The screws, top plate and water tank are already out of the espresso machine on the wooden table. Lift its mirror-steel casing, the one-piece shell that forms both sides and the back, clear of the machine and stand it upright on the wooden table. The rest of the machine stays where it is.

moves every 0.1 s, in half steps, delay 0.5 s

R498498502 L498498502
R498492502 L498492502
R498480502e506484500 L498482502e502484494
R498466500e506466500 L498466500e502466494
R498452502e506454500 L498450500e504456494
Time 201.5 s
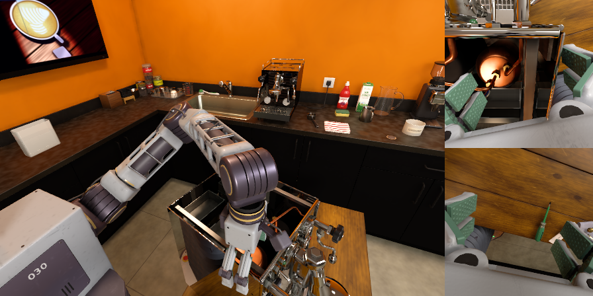C531 R453623205500600500457500410112e356583179 L508610320500600500457500410112e467568412

R496444502e506452502 L496444502e502454494
R498448502e506456502 L498450502e502456494
R498454502e506458500 L498454502e502458494
R498458502e506458500 L498458502e504460494
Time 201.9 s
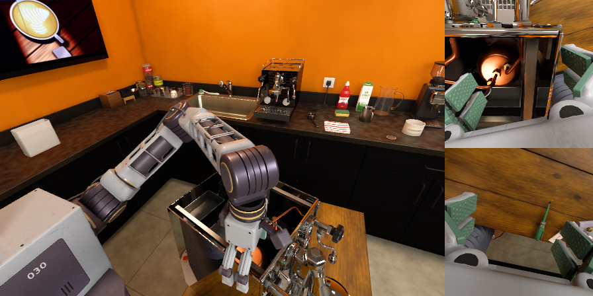C531 R453619205500600500457500410112e356579179 L508606320500600500457500410112e467565411

R498456502e506458500 L498458502e504458496
R498454502e506456500 L498456502e502456494
R498456502e506456500 L498454502e502456494
R498462502e504458500 L496462502e504460496
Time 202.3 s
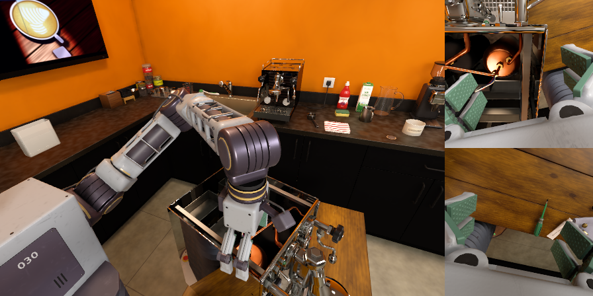C531 R453609205500600500457500410112e356570179 L508595320500600500457500410112e467555411

R498474500e504468498 L498476502e504468496
L498490502
hold
hold
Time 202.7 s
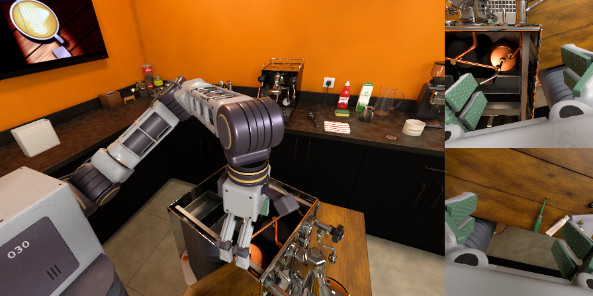C531 R453600205500600500457500410112e356561179 L508586320500600500457500410112e467546411

hold
hold
hold
hold
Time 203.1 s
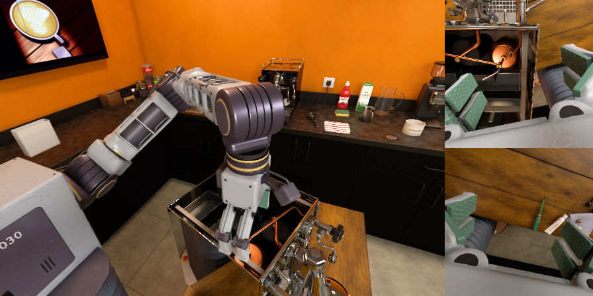C531 R453597205500600500457500410112e356557179 L508584320500600500457500410112e467542412

L496498500
R498498502 L496498500498500502500
L494500498496500502500
L492500500496498504500e510514501
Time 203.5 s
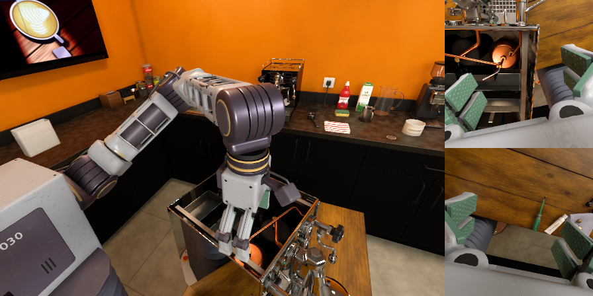C531 R453597205500600500457500410112e356557179 L508584320500600500457500410112e467542412

L490502499496498504500e514518501
L490502499494498504500e512520503
L488502497494498506500e510518503
L486502497494498506500e512522505
L486502497492498506500e512522507
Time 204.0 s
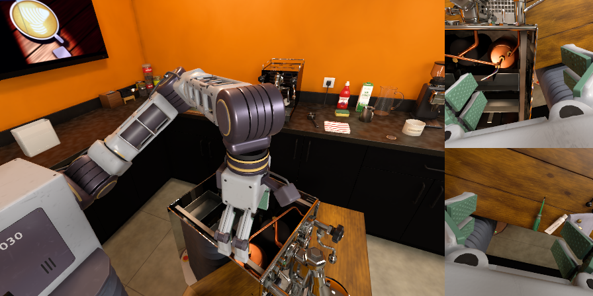C531 R453597205500600500457500410112e356557179 L507584319499600498457498410112e467543412

L484502499492498508500e512526509
L484502501492496508500e512528509
L484502503490496507500e509528511
L486500503489494509500e509532513
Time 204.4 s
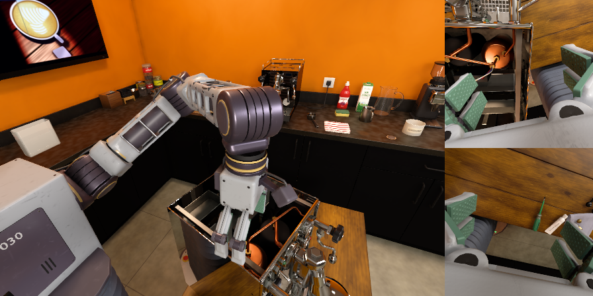C531 R453597205500600500457500410112e356557179 L505585319495600494459493409112e469548414

L486500505489494509500e509534513
L484500507489494509500e507536516
L483498509489492509500e505536518
L485496511489490509500e503538520
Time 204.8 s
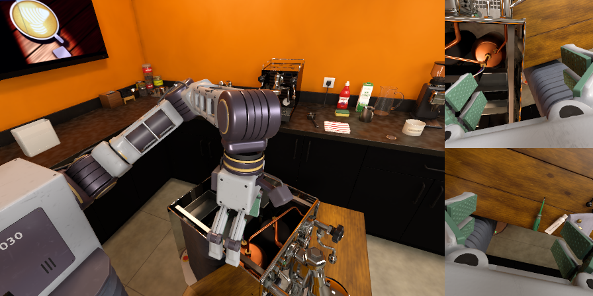C531 R453597205500600500457500410112e356557179 L502586318490599488461485409112e471553417

L485496515487490509500e501538520
L485496517487490511500e499538522
L487494519489488511500e497538522
L489494523489488509500e495538522
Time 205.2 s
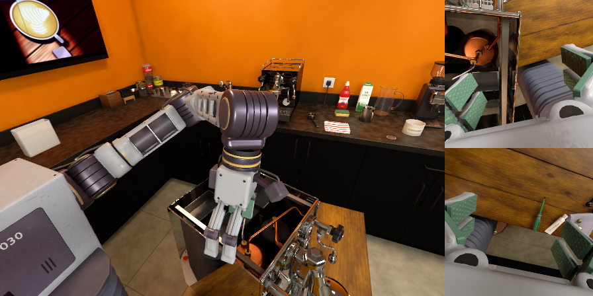C531 R453597205500600500457500410112e356557179 L499586320484597480467476409112e472561422

L488494527489486509500e491540526
L488492529489486509500e486536527
L488492531491484510500e485530525
L490490534491484510500e482534527
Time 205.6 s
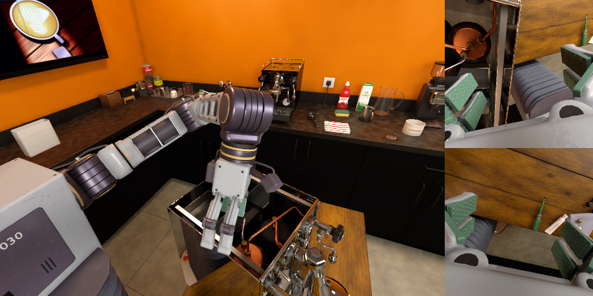C531 R453597205500600500457500410112e356557179 L497586323479593470476466409112e471569427

L490490536492482508500e478532529
L490492537494482508500e474528531
L490490539496482508500e472520529
L490490541496480508500e472520527
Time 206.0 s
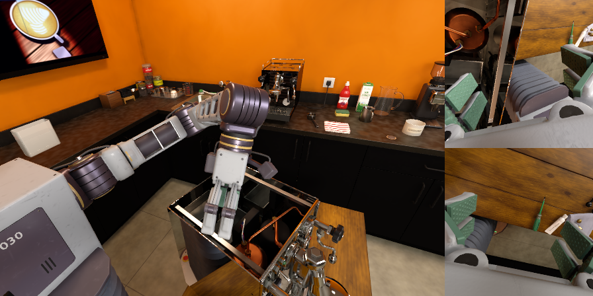C531 R453597205500600500457500410112e356557179 L495585328477589461488458410112e467577434

L488490541496480506500e468520528
L486490541498480506500e468512526
L486490541500480506500e466510526
L486490541502480504500
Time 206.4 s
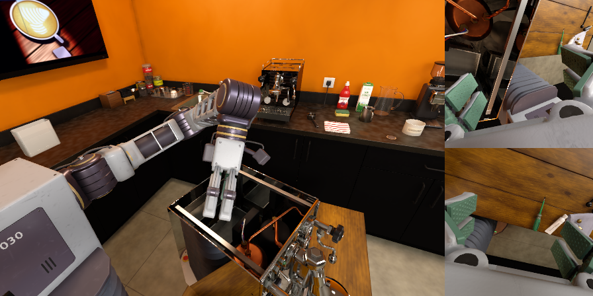C531 R453597205500600500457500410112e356557179 L494584336477585453503452412112e461583441

L484490539502480504500
L482488537502478504500
L482488537504478502500e461496520
Re504496502 L480488535506480502500e463488518
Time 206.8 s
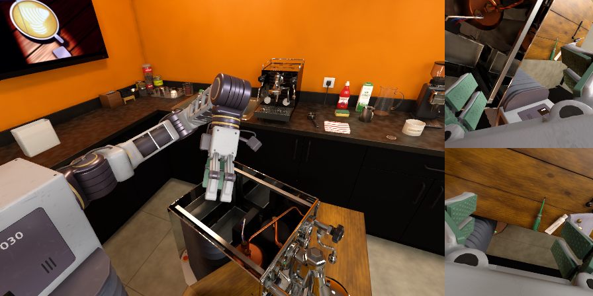C531 R453597205500600500457500410112e356557179 L491582346482583447521451415112e453586448

L478490531508480502500e463482516
L476490531510478503500e457478518
L474484533510476501500e453474517
L472486527510478501500e457472514
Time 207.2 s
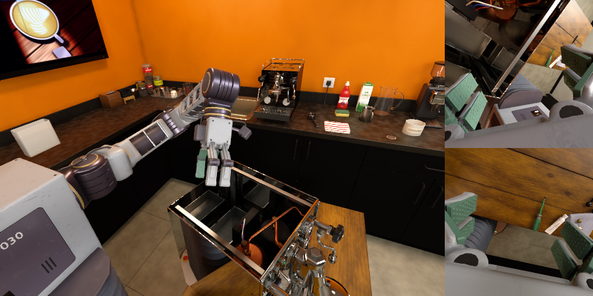C531 R453597205500600500457500410112e356557179 L489581354487583446534452419112e444586454

L475488521510482501500e467474508
L477490515510484499500e472472504
L477492513512484499500e476474503
L477490511512486499500e478472501
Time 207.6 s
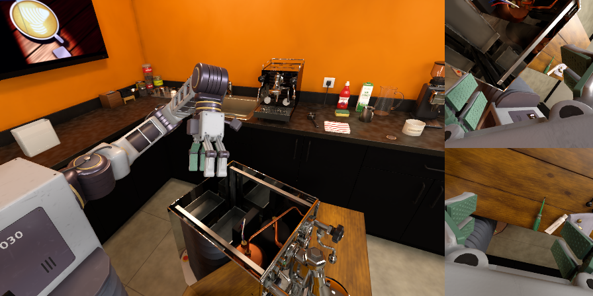C531 R453597205500600500457500410112e356556179 L486579360494586449545457422112e434582458

L477492509512486499500e476470501
L478492505510488499500e476468499
L478492503510488499500e482468495
L480494501512490499500e484468495
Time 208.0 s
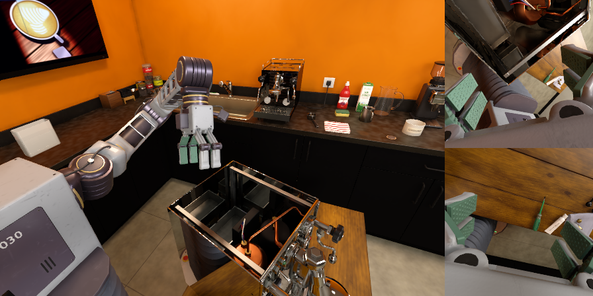C531 R453597205500600500457500410112e356556179 L481577364501589455556462426112e427576459

L480494499512490499500e488468493
L482496499510490499500e486470493
L482496497510492497500e486470493
L482496497510494497500e488470491
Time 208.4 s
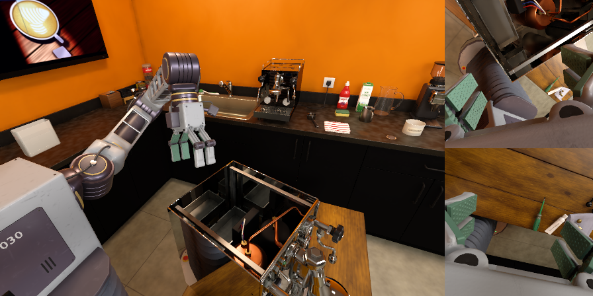C531 R453597205500600500457500410112e357556179 L477576366506593463563468429112e421569459

L484496497510494499500e493470490
L486498495508494498500e493474490
L486498495508494498500
L486498495506496498500
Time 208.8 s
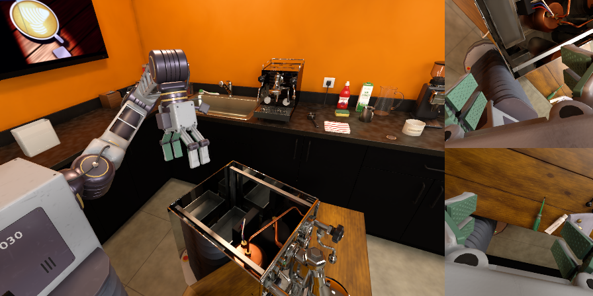C531 R453597205500600500457500410112e357556179 L473576366510595472568473432112e417562458

L488498495506496498500
L490500497506498498500
L492500498504498498500
L492498498504498500500
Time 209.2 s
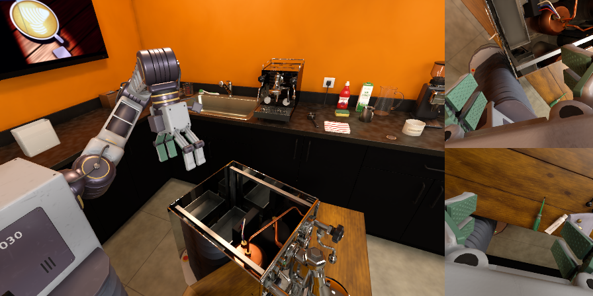C531 R453597205500600500457500410112e357556179 L471576365513597479570477433112e414557456

hold
L494498500502500500500
hold
hold
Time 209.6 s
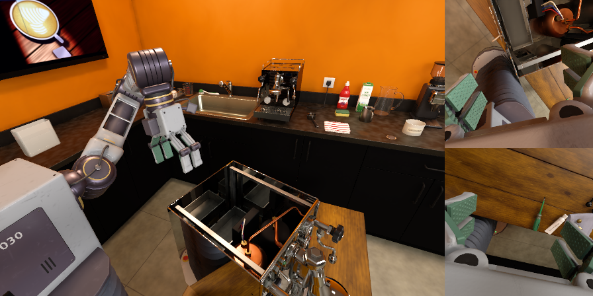C531 R453597205500600500457500410112e357556179 L469576364514598485572479433112e413554455

hold
hold
hold
L494496502
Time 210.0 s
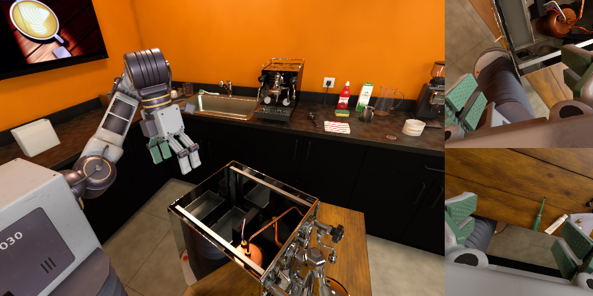C531 R453597205500600500457500410112e357556179 L468576363514598487572480434112e413552454

hold
L496496500
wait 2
L504510508500498498460
L511524515500498498460
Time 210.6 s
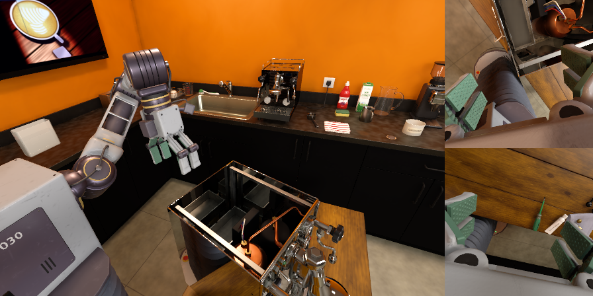C531 R453597205500600500457500410112e357556179 L468576363514598487572480434112e413552454

L521540523500500500460
L528554532500500500460
L532564534500500498469
L530566534
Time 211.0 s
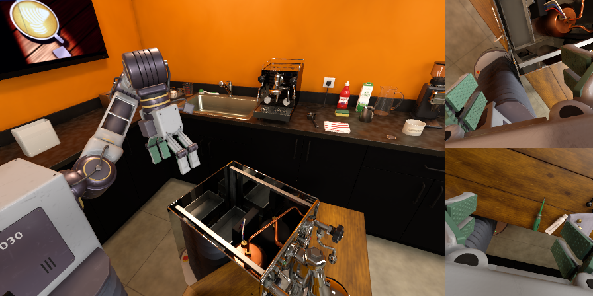C531 R453597205500600500457500410112e357556179 L468576363514598487572480434112e413553454

L526568532
L524570529502498500500
L521574525
L517576521
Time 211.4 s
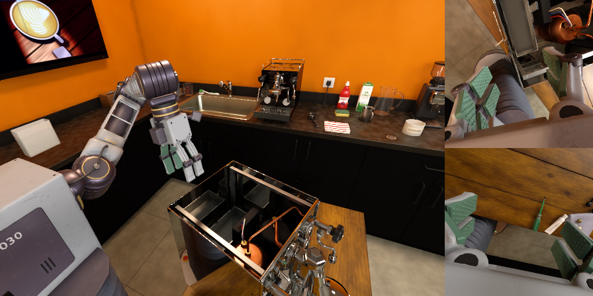C531 R453597205500600500457500410112e357556179 L473586368515598486573480434059e412560458

L511574515
L503568510
L500552506
L496536502
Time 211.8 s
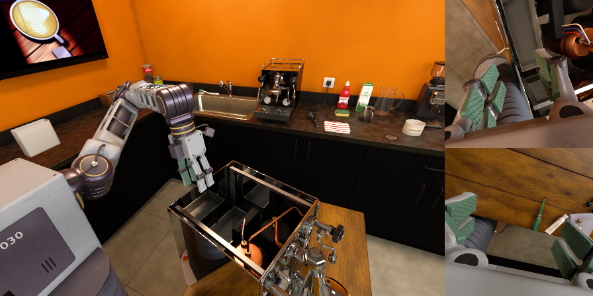C531 R453597205500600500457500410112e356556179 L480602374515598486573480434056e407561459

L496524502
L496518502
L496510500
hold
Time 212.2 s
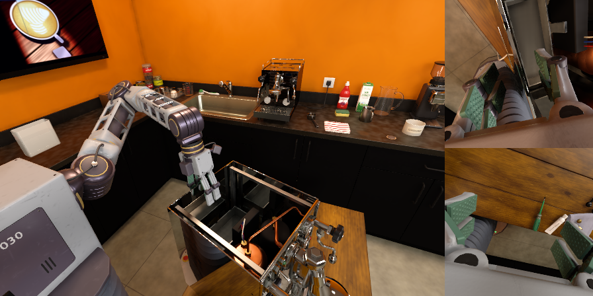C531 R453597205500600500457500410112e357556179 L482617377514598487573480435056e405560458

hold
L498500500500500498460
L498500502500500498460
L498500502502500500460
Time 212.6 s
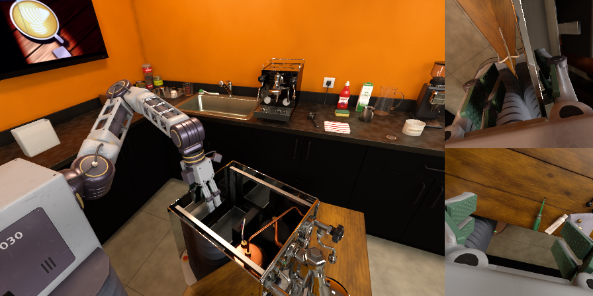C531 R453597205500600500457500410112e357556179 L482623377515598487573480435056e404560458

L496500502502500500460
L498500500500500500472
hold
hold
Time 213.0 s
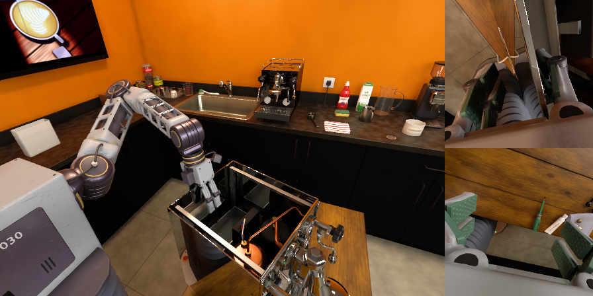C531 R453597205500600500457500410112e357556179 L482623377516598486573479435046e404560458

hold
R496496502
hold
hold
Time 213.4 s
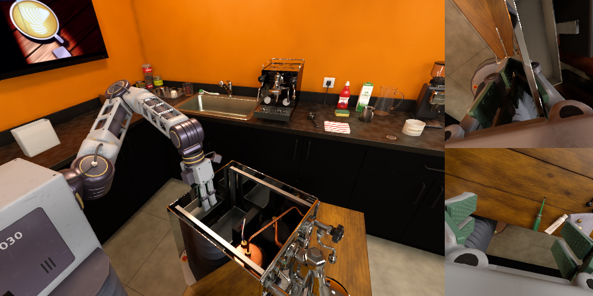C531 R453597205500600500457500410112e357556179 L483623377516598485572478434012e404560458

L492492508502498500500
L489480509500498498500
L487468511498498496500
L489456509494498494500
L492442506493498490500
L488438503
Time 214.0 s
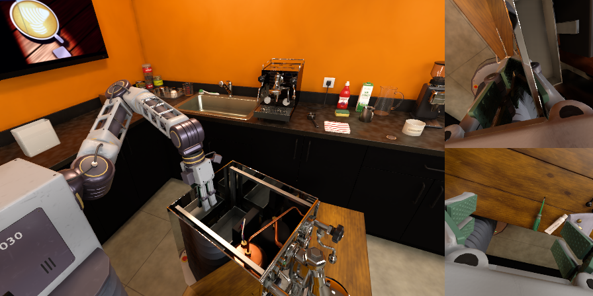C531 R453597205500600500457500410112e356556179 L482623377516598485572478434012e403560458

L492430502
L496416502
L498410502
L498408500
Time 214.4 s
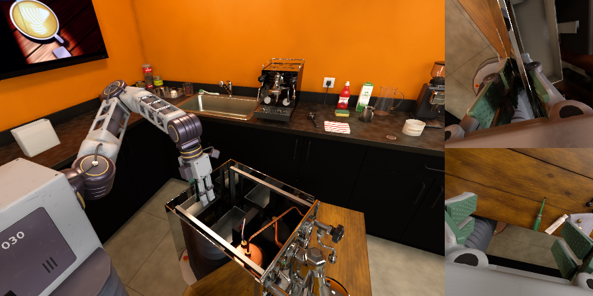C531 R453596205500600500457500410112e356556179 L481616379518597484572476435014e397560458

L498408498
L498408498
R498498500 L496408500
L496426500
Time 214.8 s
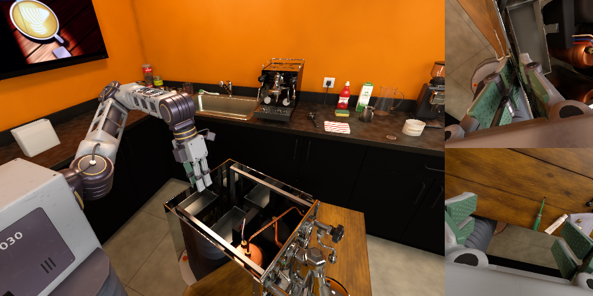C531 R453597205500600500457500410112e356556179 L480600379519597484572475435013e397561458

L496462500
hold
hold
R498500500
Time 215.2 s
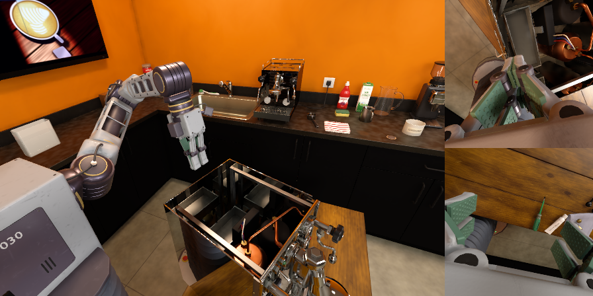C531 R453597205500600500457500410112e357556179 L480580379519597484572475435000e404559458

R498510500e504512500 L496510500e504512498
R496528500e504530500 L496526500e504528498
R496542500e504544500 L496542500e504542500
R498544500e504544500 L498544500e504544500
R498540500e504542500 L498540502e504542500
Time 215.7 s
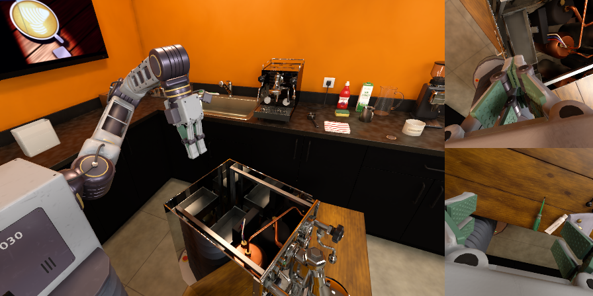C531 R453597205500600500457500410112e357556179 L480576379519597484572475435000e406558457

R498528500e504536502 L498528502e506536498
R498510500
L496500500
hold
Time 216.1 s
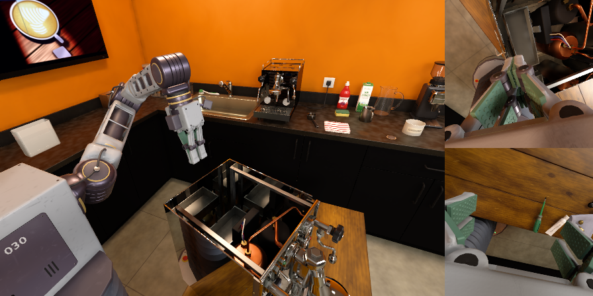C531 R453604205500600500457500410112e357564179 L479583379519597484572475435000e405566458

R496500502
hold
L498498500500500500540
L498498500500500500540
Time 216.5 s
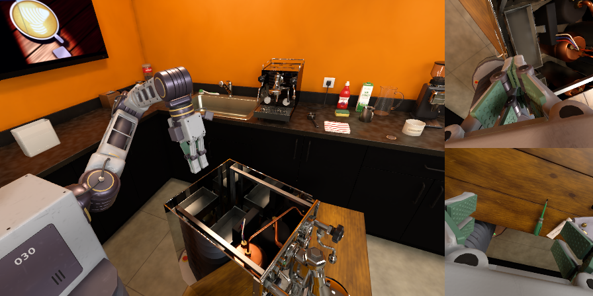C531 R453609205500600500457500410112e357569180 L480588379519597484572475435000e406571457

L498498500500500500540
L496498500500500500540
L496498500500500498524
hold
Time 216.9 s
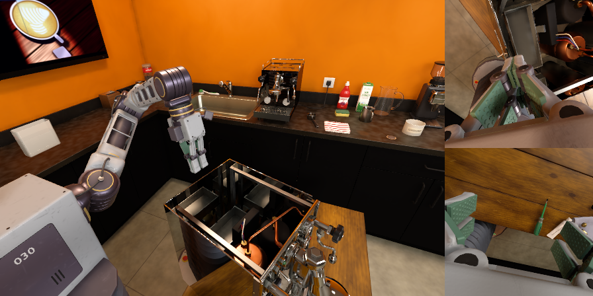C531 R453609205500600500457500410112e357569179 L480588379519597484572475435000e406570457

L498500502500500500500
L498512502
L498530500502500502500
L498552500
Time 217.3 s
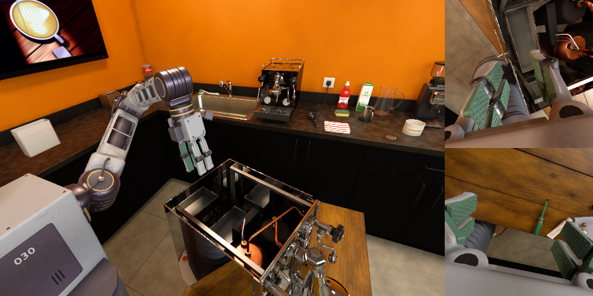C531 R453609205500600500457500410112e357569179 L480588379519597484572476435056e406570457

L498568500504500504500
L496576500
L496580500502500504500
L496576502502500502500
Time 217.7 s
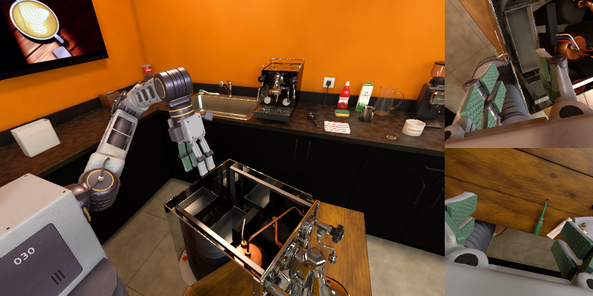C531 R453609205500600500457500410112e357569179 L480591379518597484572476435056e405571458

L496570502
L496554502
L496536500
L496524500
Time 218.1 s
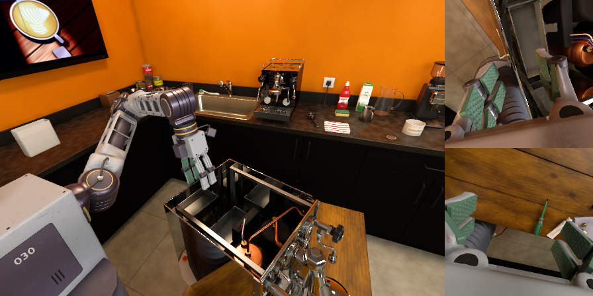C531 R453609205500600500457500410112e357569179 L480606379516598486573479435056e402573458

L498518502
hold
L496502502
L496502500500502500460
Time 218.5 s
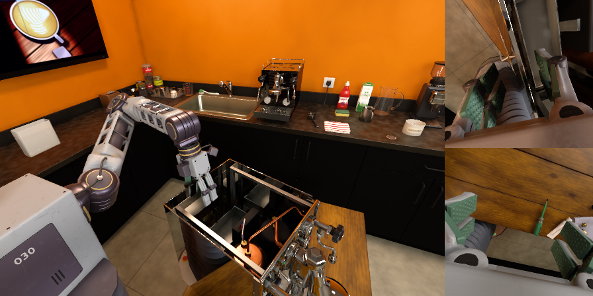C531 R453609205500600500457500410112e357569179 L480620379515598487573480434056e400573458

L496502500500502500460
L498502502500500500460
L498502502502500500460
hold
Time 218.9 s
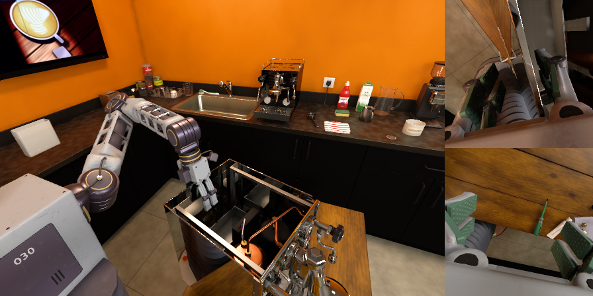C531 R453609205500600500457500410112e357569179 L480623379515598487573480435056e399573458

L496502502502500500500
hold
hold
hold
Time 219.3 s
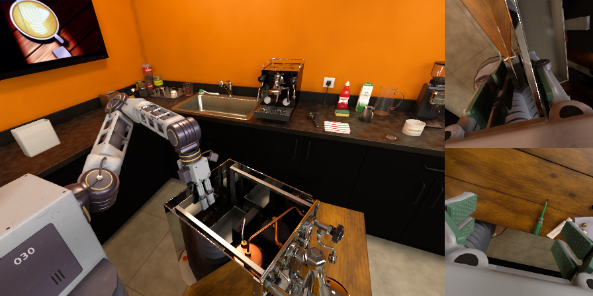C531 R453609205500600500457500410112e357569179 L480623379515598486573480434013e399573458

hold
L496492502500498498500
L496480502498498496500
L496468502496498494500
L498454502494498492500
L498438498
L496416498493498490500
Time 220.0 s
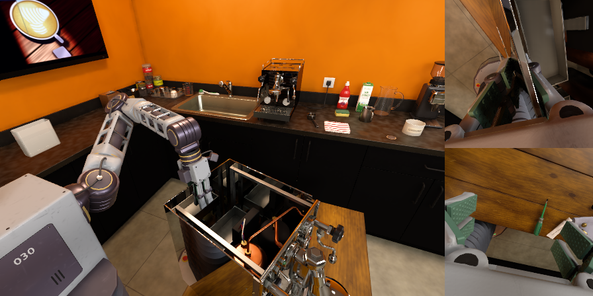C531 R453609205500600500457500410112e357569179 L480623379515598486572479434011e399573458

L498400498
L500392498
L500390496
L498388496
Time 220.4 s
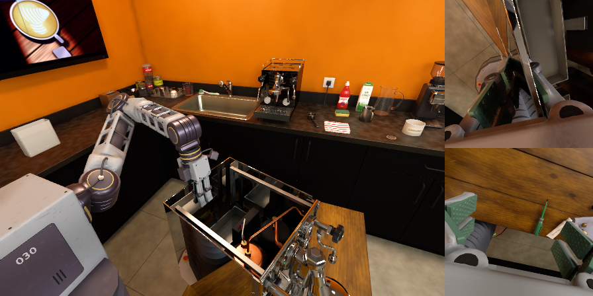C531 R453609205500600500457500410112e356569179 L480619380514598487572481434013e400573458

L498388496
L498386496
L498386496
L496388498
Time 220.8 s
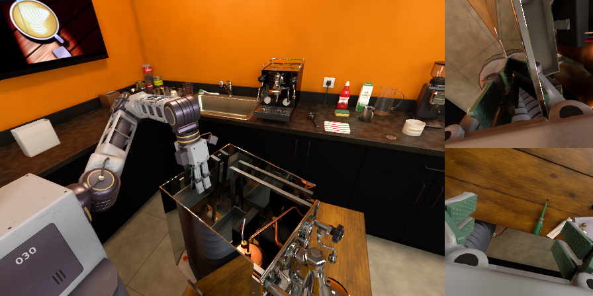C531 R453609205500600500457500410112e356569179 L479602380512599489573484433013e406571457

L496398498
L494410498e488482491
L496428498e488486493
L496444498e492496500
